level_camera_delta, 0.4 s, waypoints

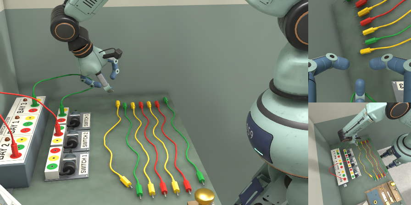R -141 404 1000, 36 85 39, -56 53 -63, 39, tips 0 -27 133, 23 13 133, -24 15 132. Base. Camera 483, 0 42 91, 100 0 0

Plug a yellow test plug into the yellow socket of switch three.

R505509507500502500499t500500500i500500500m501497500 B500500500
